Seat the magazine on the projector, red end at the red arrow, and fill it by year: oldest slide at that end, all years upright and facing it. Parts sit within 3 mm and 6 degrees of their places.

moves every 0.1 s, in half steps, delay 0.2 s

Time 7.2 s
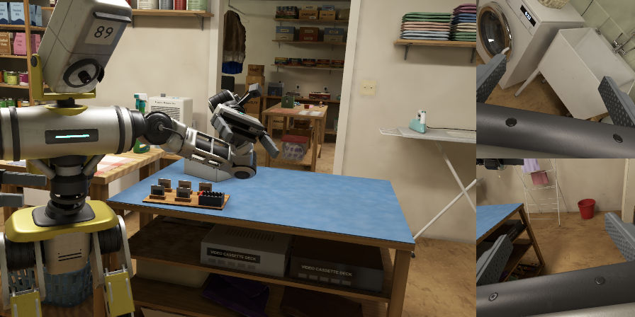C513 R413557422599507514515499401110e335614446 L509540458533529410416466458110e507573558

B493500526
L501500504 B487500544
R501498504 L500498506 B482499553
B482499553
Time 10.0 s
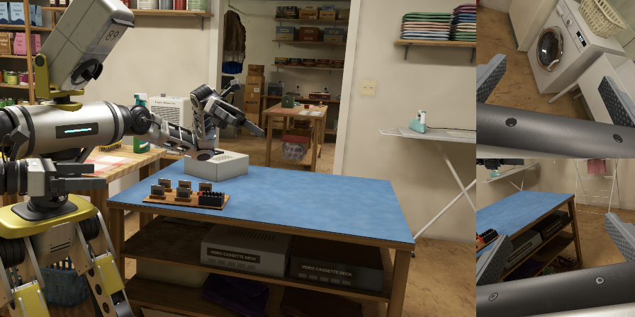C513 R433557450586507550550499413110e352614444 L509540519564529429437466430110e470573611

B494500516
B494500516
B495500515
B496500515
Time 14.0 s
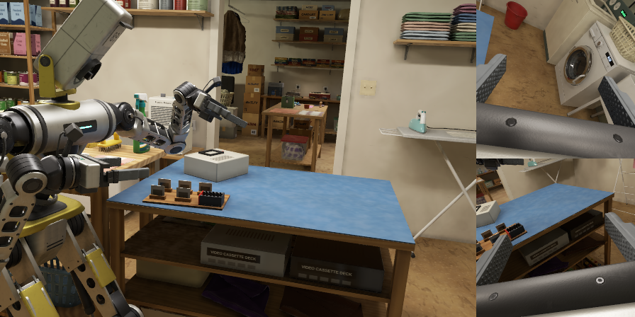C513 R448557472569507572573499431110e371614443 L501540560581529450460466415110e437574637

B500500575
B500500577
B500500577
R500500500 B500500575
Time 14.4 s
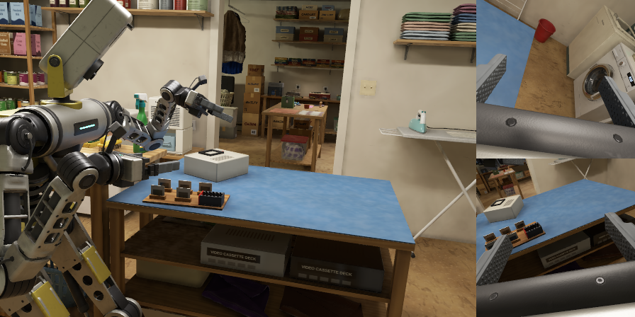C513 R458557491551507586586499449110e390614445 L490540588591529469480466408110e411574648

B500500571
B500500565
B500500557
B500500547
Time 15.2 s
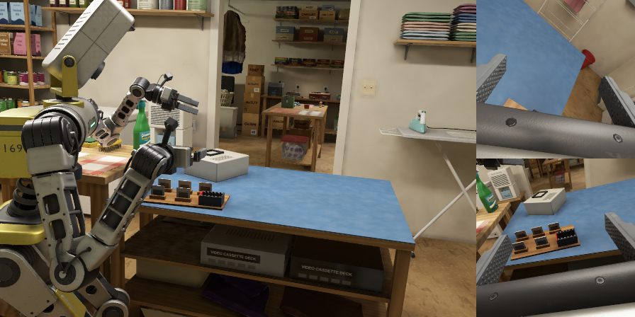C513 R466557521520507598598499480110e417614456 L464540624596529501511466407110e369574655

hold
hold
hold
L499504504497496503500
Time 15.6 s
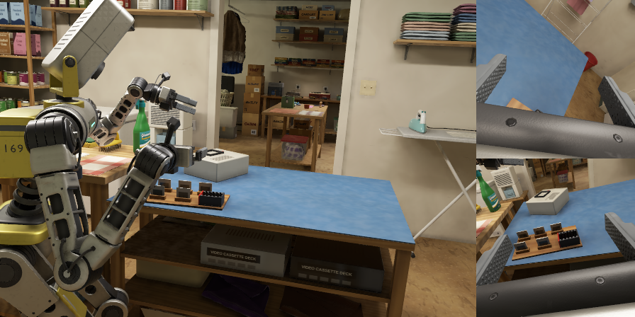C513 R466557521519507598598499481110e417614456 L464540624596529501512466407110e369573655

L496510507494492506500
L494516511491486511500
L493522516487482516500
L493526518484478518500
L491528520483478520500
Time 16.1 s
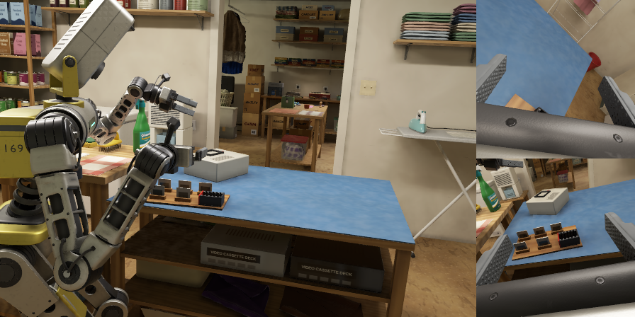C513 R466557521519507598598499481110e417614456 L463543626593535507521462410110e368570656

L489528520483476520500
L489530520483476520500
L490530518484478521500
L489528520483478523500e491440508
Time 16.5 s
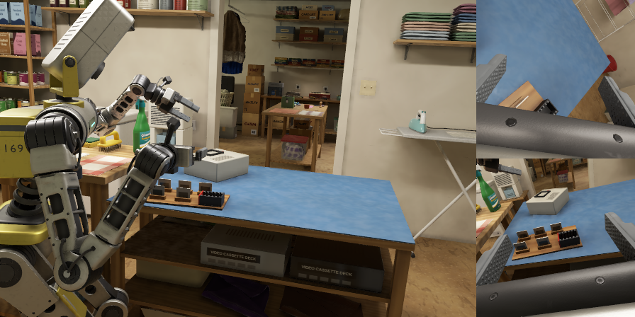C513 R466557521519507598598499481110e417614456 L461549630585550518542456421110e367560659

L487528518482478521500e497456506
L487530518480478520500
L487532518482478521500
L487530518482480521500
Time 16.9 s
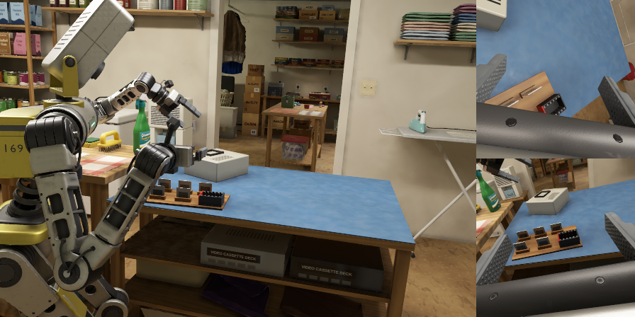C513 R466557521519507598598499481110e417614456 L458555634572565523561455435110e367551660

L487530516480480523500
L486530514479480521500
L487528516479482521500
L487530516479482521500
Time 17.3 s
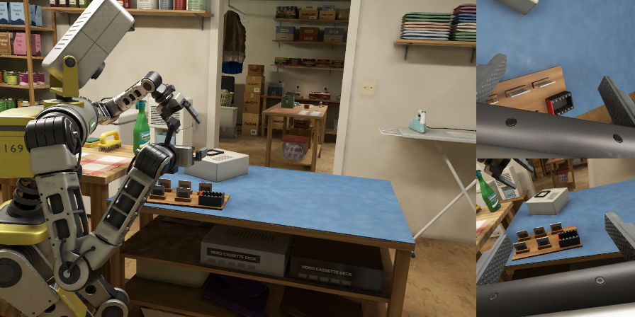C513 R466557521519507598598499481110e417614456 L456562638556579523578458452110e373555660

L487530516479482521500e508500500
L486530514479482521500e501490501
L486528514477484520500e499488501
L486528514474484520500e500498500
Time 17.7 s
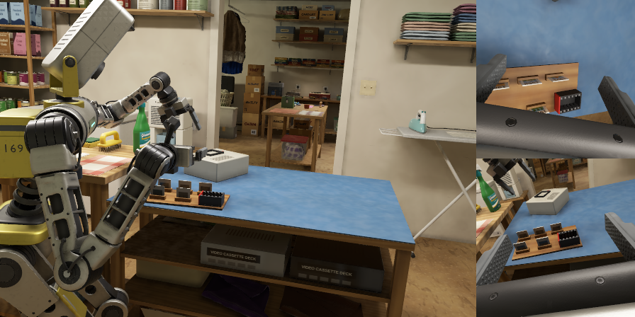C513 R466557521519507598598499481110e417613456 L453568642540590516589466470110e375555660

L487526516476484518500e507504499
L489526511477486517500e507506499
L490522510482490516500e503502500
L491518508484492513500e503496500
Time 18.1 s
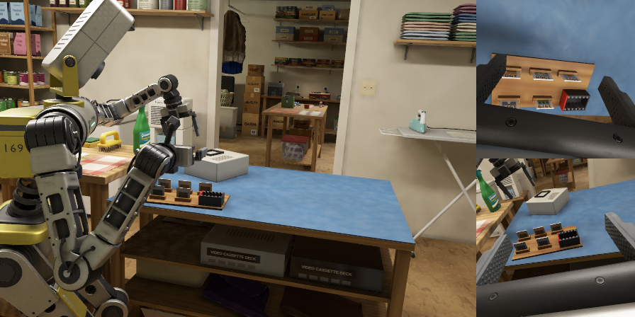C513 R466557521519507598598499481110e417614456 L450574645525597503596476487110e375556660

L494512506489494508500e496492501
L497508503492496506500
hold
hold
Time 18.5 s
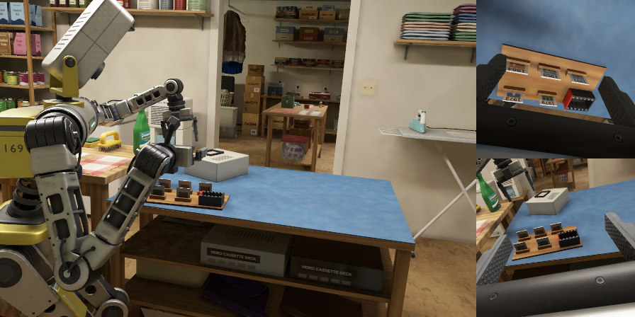C513 R466557521519507598598499481110e418614456 L449578646516598493598483494110e375555660

hold
L504502496503494500500
L510506490504488501496
L517508480507482501500e528508497
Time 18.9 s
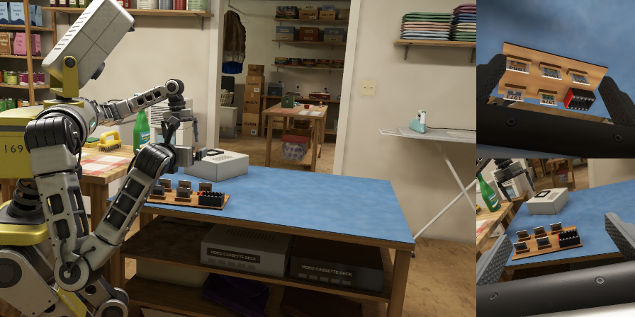C513 R466557521519507598598499481110e418614456 L449578646516599493599484496110e376555660

L523512472508476503495e534506497
L527514468510470504500e545506494
L528514466511468506497e554508492
L528516466513466507500e559504489
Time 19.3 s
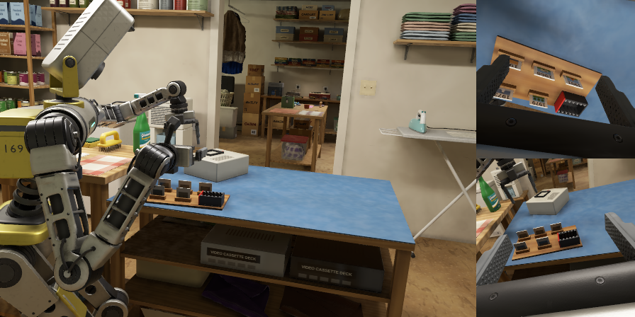C513 R466557521519507598598499481110e417614456 L453580641514599501598486510103e383557659

L527516465513466507497e562502486
L527514462510466507500e561498485
L527514462510468507497e561494482
L527514465508468509500e559484480
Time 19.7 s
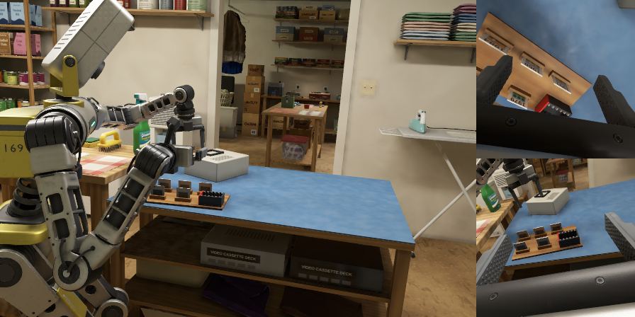C513 R466557521519507598598499481110e417614456 L458584634508599513594488533097e396557656

L526514463508466511497e557474480
L526514463508466511500e558472476
L526514463507466510497e555474473
L524514462507466510500e552476470
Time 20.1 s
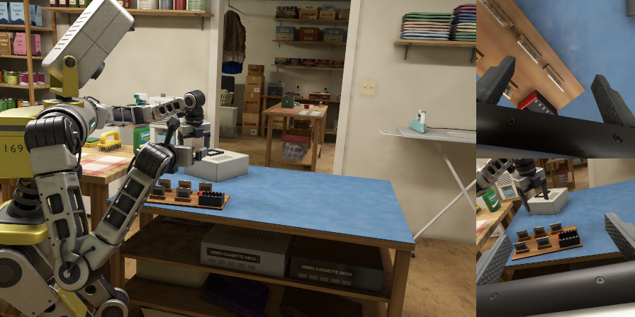C513 R466557521519507598598499481110e417614456 L464587625496598520583492555091e409553651

Re500500500 L526512460507466510497e554476466
L526512460506466511500e551482463
Re504502499 L526514460506466511497e551484461
L526514460503468511500e547486459
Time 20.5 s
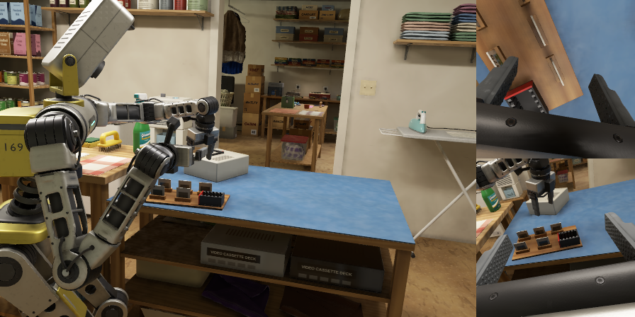C513 R466558521519507598598499481110e417613456 L469590617483596523567494574085e421548643

L526514460503468511497e547490456
L524514459503466511500e544494453
L524518459501466513497e541502451
L523522460501468513500e538500451
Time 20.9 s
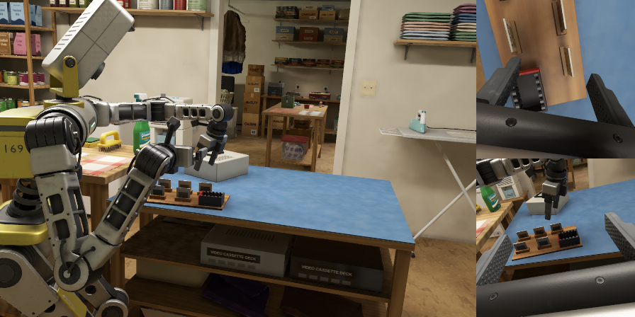C513 R466557521519507598598499481110e418614456 L475592608469593520547497588079e431545633

L521524462500470511500e534498452
L520524466500474508500e530498456
L516526473499480507500e523500463
L511524483499486504500e513502476
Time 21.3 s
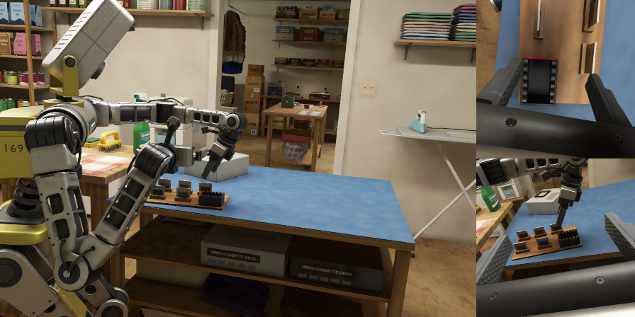C513 R466557521519507598598499481110e417613456 L479597600456589512525499597076e438545622

L507522490e509500486
L504514496500498500500
hold
L499500501
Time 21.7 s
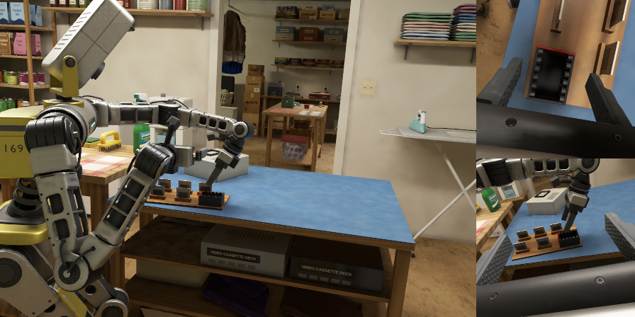C513 R466557521519507598598499481110e418614456 L481602596453588508516500599076e441546617

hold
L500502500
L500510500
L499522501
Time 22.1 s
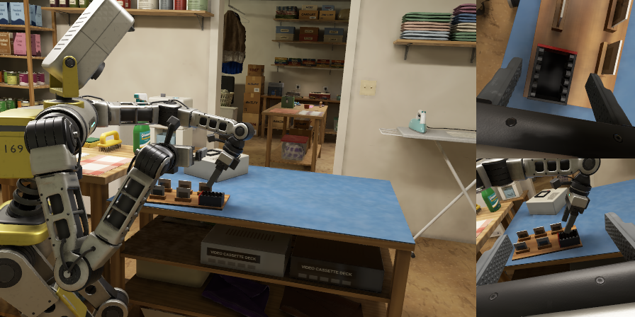C513 R466557521519507598598499481110e418614456 L481602596453588508516500599076e440546618

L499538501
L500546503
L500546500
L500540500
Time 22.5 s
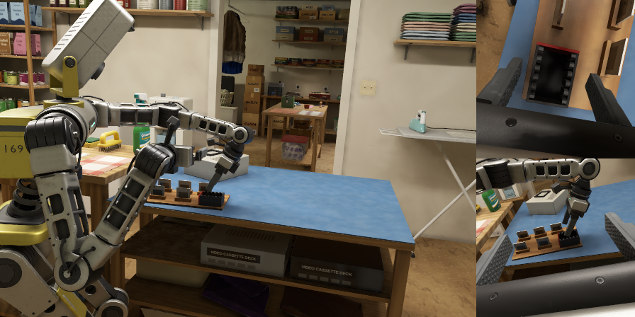C513 R466557521519507598598499481110e418614456 L481608596453588508516500599076e441550617

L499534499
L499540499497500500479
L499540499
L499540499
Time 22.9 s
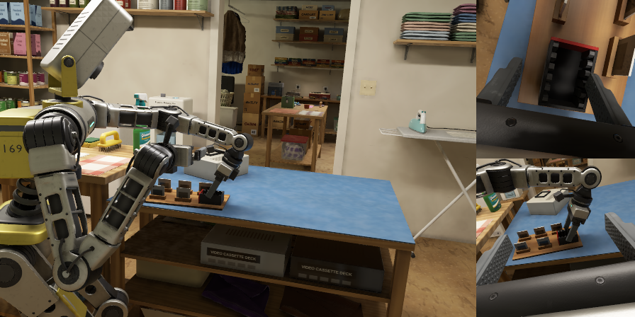C513 R465557521519507598598499481110e417614456 L481612597453588511515496599076e441551615

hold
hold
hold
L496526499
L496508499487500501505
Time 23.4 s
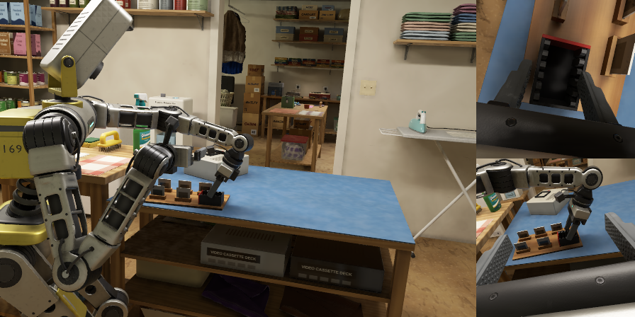C513 R465557521519507598598499481110e417614456 L482612597453588512515495599055e441551615

L496488499
L496468501492500500519
L497462508
L497474511
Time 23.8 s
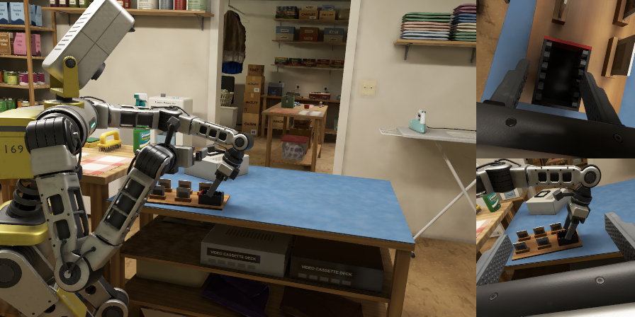C513 R466557521519507598598499481110e418614456 L481609597453588508515499599078e440550618

L500488508499500501500
hold
hold
hold
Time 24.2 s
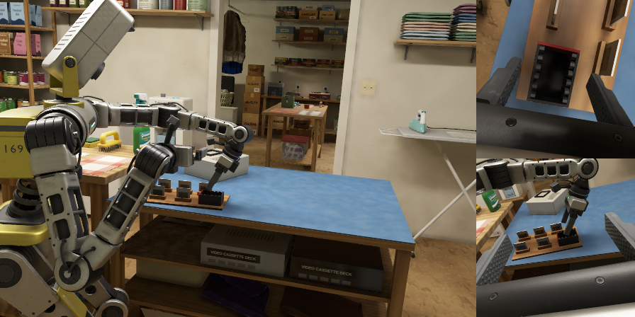C513 R466557521519507598598499481110e418614456 L481605599453588507515500599078e440548619

L499516501e501502499
L497530503e501506499
L499542501
L499546501
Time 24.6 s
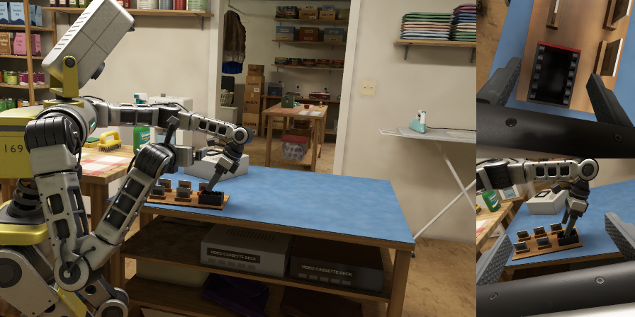C513 R466557521519507598598499481110e418614456 L481608599452588507515500599078e440549619

L501540501
L501528501
L500514500
hold
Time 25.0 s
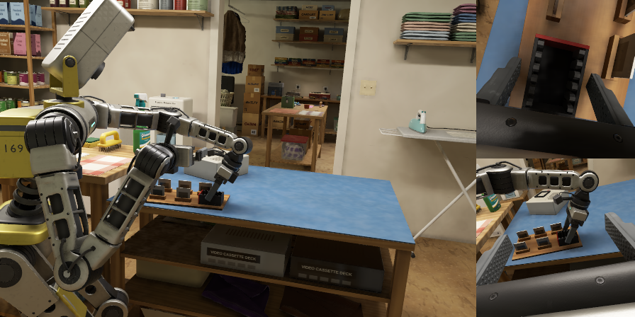C513 R466557521519507598598499481110e418614456 L481616599452588507515500599078e440553617

hold
L500500500500500500477
hold
hold
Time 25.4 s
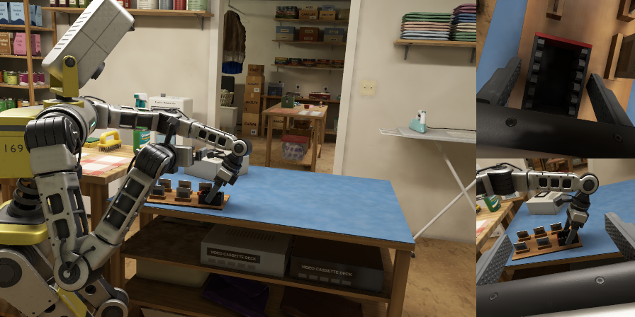C513 R466557521519507598598499481110e417614456 L481617599452588507515500599061e440553617

hold
hold
L500500500500500500496
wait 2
L500482500
L501462504500502500500
L501440518500510500500
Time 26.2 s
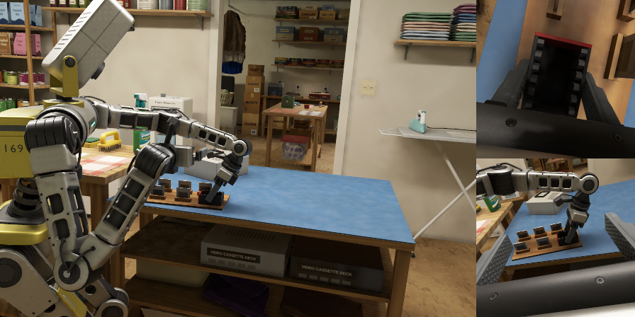C513 R466557521519507598598499481110e417614456 L481616599452588507515500599059e440553618

L500430537500520500500e493452518
L500438551500530500500e491446517
L501452561500536500500e489450517
L503466565500538500500e490458516
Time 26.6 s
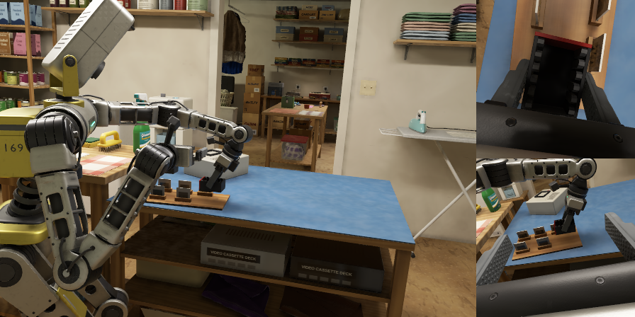C513 R466557521519507598598499481110e417613456 L481602606454588514529500596059e439543621

L503472565500538500500e483466520
L503480565501538501500
L504486566501538501500
L503488565500538500500
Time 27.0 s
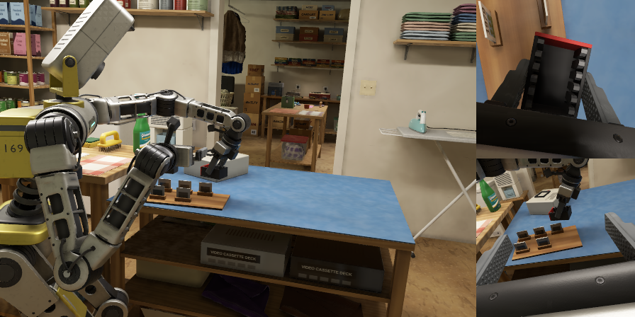C513 R466557521519507598598499481110e417614456 L482596620460588526555500584059e436536625

L503490565500536500500
L504492564500538500500
L504492564500538500500
L504494564500538500500
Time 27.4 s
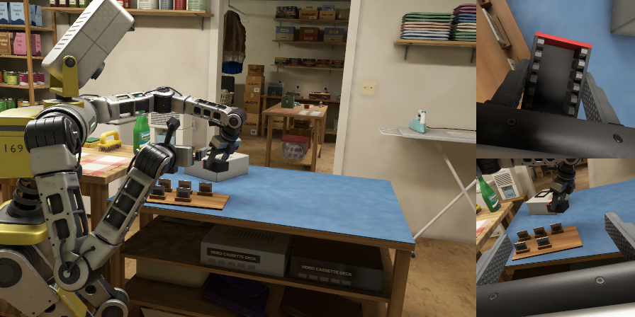C513 R466557521519507598598499481110e417614456 L483594634469588537576500565059e431535631

L504494564500538500500e473488527
L506494562501538499500e470486527
L506494562501538499500
L504496564500538500500
